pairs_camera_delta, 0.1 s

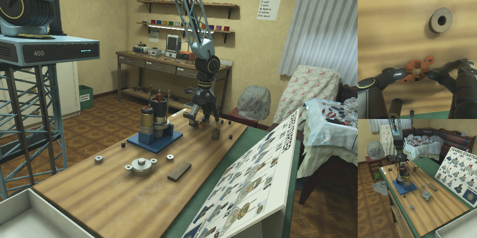R 100 20 1032, -7 91 40, 64 -27 72, 47, tips 0 -38 160, 30 110 169, 0 32 160, -30 107 170. Base. Camera 426, 10 -92 -38

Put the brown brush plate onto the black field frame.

position x=+0 y=-3 z=-2 rotation rx=-0.1 ry=-0.1 rz=+0.1 grip=-15 thumb thumb_x=+0 thumb_y=+5 thumb_z=-2 index index_x=+0 index_y=+5 index_z=-4 middle middle_x=+0 middle_y=-5 middle_z=-1 ring ring_x=+0 ring_y=+1 ring_z=-1 | base forward=+0 left=+0 turn_left=+0.0
